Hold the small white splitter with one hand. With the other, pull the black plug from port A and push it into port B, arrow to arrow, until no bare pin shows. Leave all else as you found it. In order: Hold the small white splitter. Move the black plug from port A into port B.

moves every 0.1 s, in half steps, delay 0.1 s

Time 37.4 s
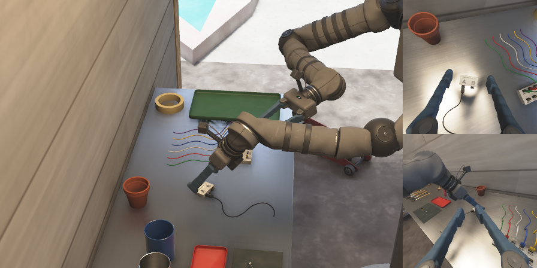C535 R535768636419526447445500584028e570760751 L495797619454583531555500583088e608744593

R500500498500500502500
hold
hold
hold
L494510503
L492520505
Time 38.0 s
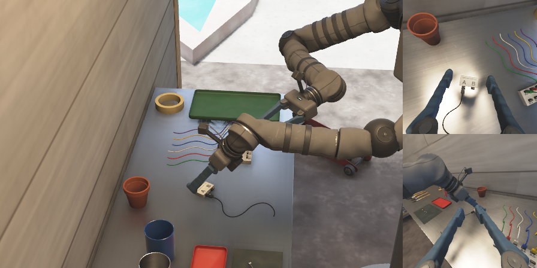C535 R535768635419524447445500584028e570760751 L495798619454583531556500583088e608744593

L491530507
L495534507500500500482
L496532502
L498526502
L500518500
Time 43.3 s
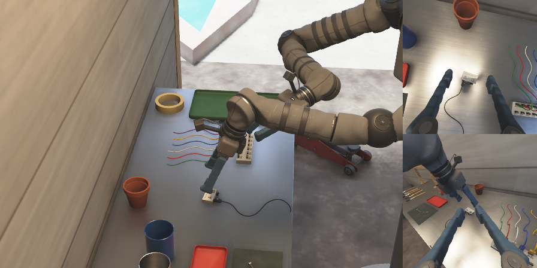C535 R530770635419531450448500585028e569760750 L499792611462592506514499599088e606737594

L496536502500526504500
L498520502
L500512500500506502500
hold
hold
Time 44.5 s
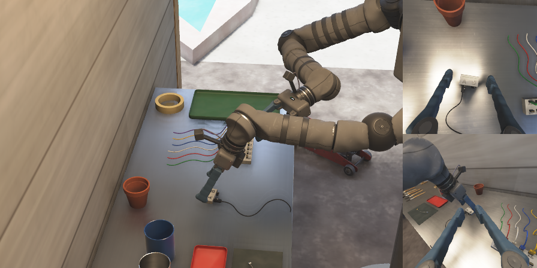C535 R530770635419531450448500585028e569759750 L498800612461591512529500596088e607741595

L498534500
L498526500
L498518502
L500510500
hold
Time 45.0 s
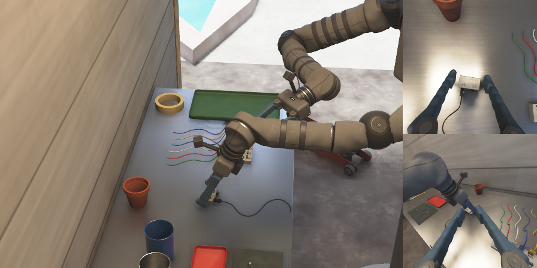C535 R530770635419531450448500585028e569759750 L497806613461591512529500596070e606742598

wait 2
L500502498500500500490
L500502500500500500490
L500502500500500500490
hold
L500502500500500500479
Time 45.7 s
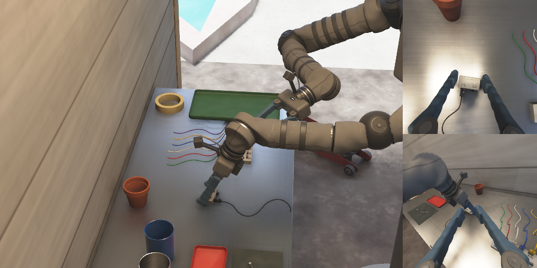C535 R530770635419531450448500585028e569759750 L497806613461591512528500596061e606742598

hold
hold
hold
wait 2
L500492498500494498500
L502480498500486496500
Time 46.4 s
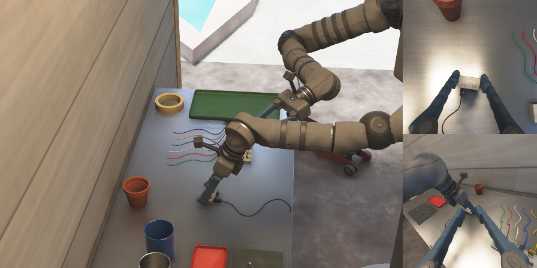C535 R530770635419531450448500585028e569759750 L497806613461591512529500596054e606742598

L504458498499476494500
L506440499499468492500
L510430497501462490500
R500500498 L514426497501460488500
R501500486500504500500 L522426494501458488500
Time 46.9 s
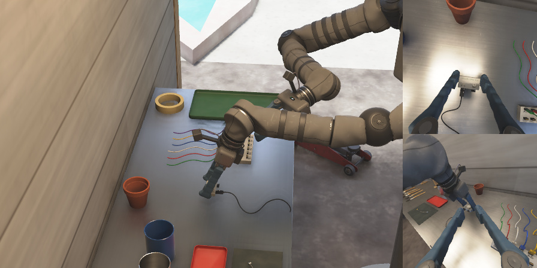C535 R530770635419531450448500585028e569759750 L498798612463593505512499599054e605739598

R501500470500506500500 L526426494501458488500
R505498447500510500500 L531430493501458488500e495466492
R510496429500514500500 L535434493501460488500
R510496417500516500500e507532375 L541442490501462488500
R506498415500516500500e513526374 L541450490501466490500
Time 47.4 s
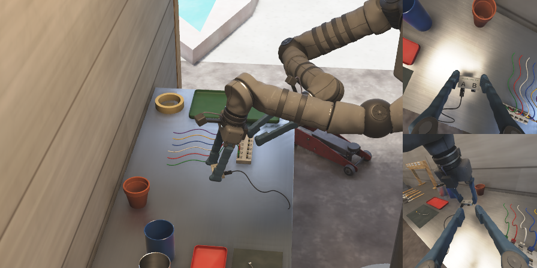C535 R531769628417531454452500588028e569763739 L504783611470595496482499598054e604732597

R491502423500516500500e512514390 L535464493499472492500
R478508436500514500500e510506411 L528476495499480494500
R472510454500512500500e506498439 L518488496
R474510474
R483506488500504500500
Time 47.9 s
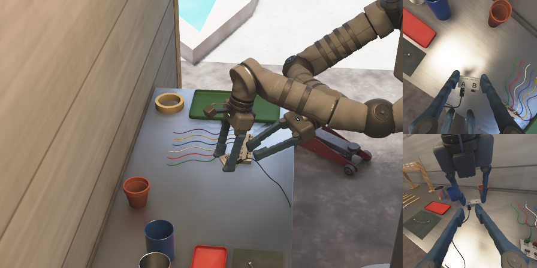C535 R528770613412531463462500592028e571767718 L510776609476597491464500593054e605731594

L500500500500500498500
hold
hold
hold
L500500500
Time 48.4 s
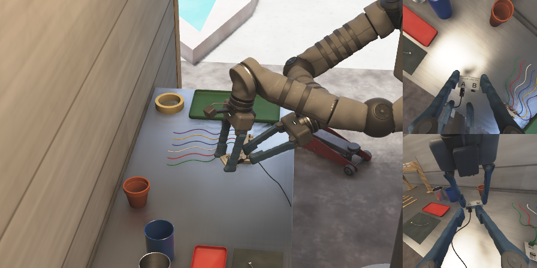C535 R526771612412531465463500593028e571766715 L511775609477597491464500593054e604730595

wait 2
R492506497500500500491
R483510493
R477516490
R475516488
R477516490
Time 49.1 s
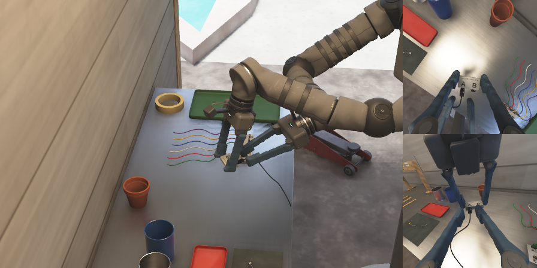C535 R523773610412531465463500593022e571766715 L511775609477597491464500593054e604730595

R481512492
R488508495
R494504497
hold
hold
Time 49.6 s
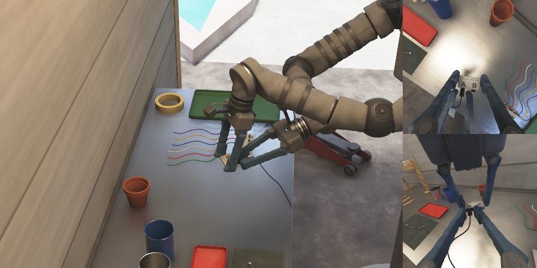C535 R520775609412531465463500593019e570765714 L511775609477597491464500593054e604730595

hold
R500500500500500500481
hold
hold
hold
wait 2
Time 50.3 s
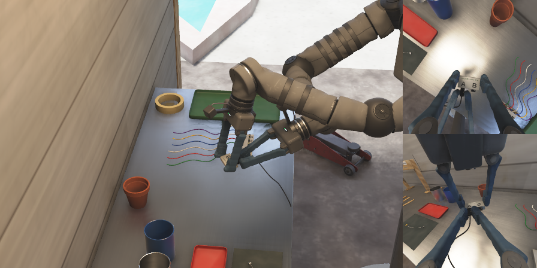C535 R520775609412531465463500593009e570765714 L511775609478597491464500593054e604730595

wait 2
R504500502
R508498503
R512498505
R516496505e500502504
R521496506e500502504
R519496508
R508498517
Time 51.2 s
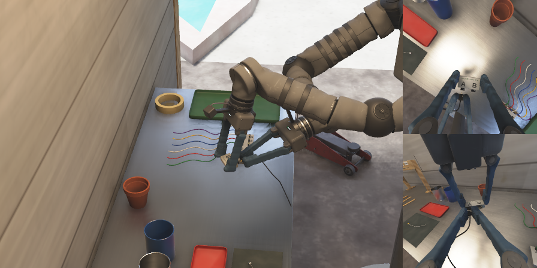C535 R523774610412531465463500593009e571765715 L511775609478597491464500593054e604730595

R500500524
R489500531
R481502532
R478502524
R481502512
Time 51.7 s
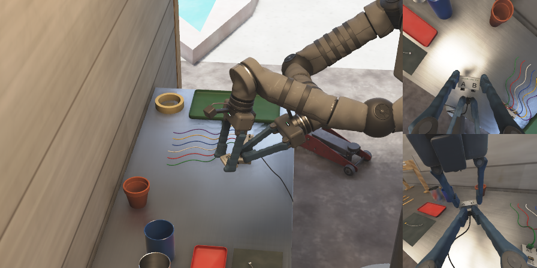C535 R522774615412531465463500593009e570766720 L511775609477597491464500593054e604730595

R486500505
hold
hold
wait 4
R498502498
R496502498
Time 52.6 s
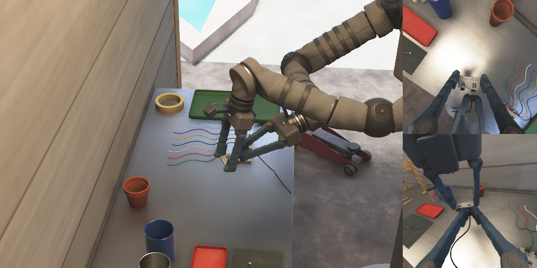C535 R520774616412531465463500593009e570765722 L511775609477597491464500593054e604730595

R494504497
R492502497
hold
hold
hold
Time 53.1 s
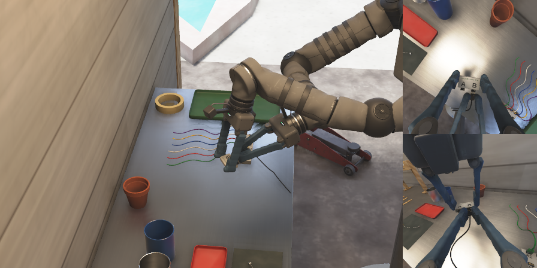C535 R519775616412531465463500593009e569765721 L511776609477597491463500593054e604730595

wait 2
R494502501
R492502501e494490503
R488502499
R486504497
R486504495
R486502495
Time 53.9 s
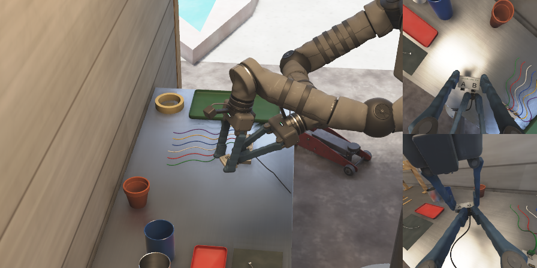C535 R518775616412531465463500593009e569764721 L510776609477597490463501593054e604730595

R488502497
hold
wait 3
R496500502
R500498504
R502498504
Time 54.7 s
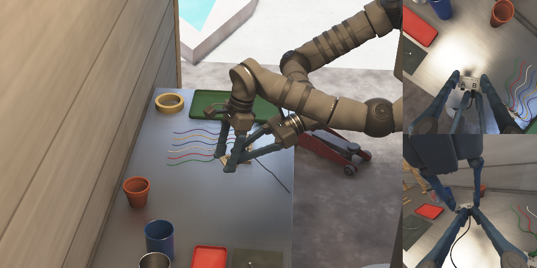C535 R517775615412531465463500593009e569763721 L510776609477597490463501593054e604730595

R504498504
hold
hold
R502500500
hold
hold
R502500500500500500515
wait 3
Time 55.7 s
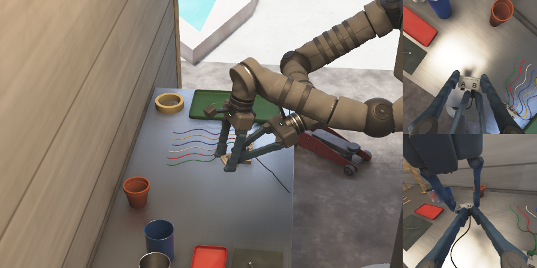C535 R518775616412531465463500593009e569764721 L511775609478597491464500593054e604730595

hold
hold
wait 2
R517494508500496500500
R534486521500492500500 L498500502
R548476546500488500500e496498561 L492502505500506502500
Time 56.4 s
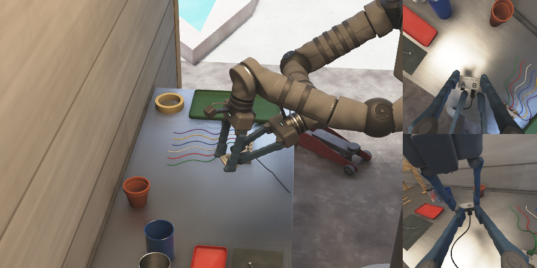C535 R518774616412531465463500593025e569764722 L511775609477597491464500593054e604730595

R553470569500484500500e494488591 L483508510500516504500
R539466593500482500500e491474621 L473518515501528506500
R522468604500482500540e495460639 L466530519501538508500
R511472595500484500540 L464540519501544510500
R509478574500486500540 L465546517501546510500
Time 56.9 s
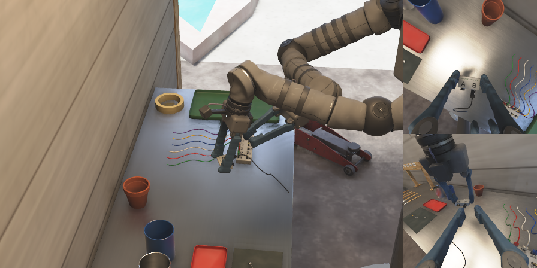C535 R527769630416531455453500588025e568761741 L507778611474596494476499597054e604730597

R506486546500492500540 L469552515501546510500
R502494522500496500522 L475554514501546510500
R501498508 L479556512501546510500
L483556510501546510500
L485560509501546510500
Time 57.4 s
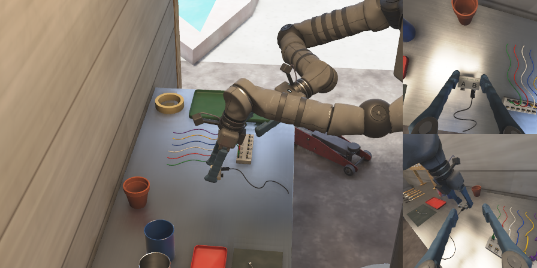C535 R528766640419531450448500585065e569756754 L501788615468595505509498600054e604734599

L487560509501548510500
L491560507501548510500
L494558505501546510500
L496550502501538510500
L498538502501528508500
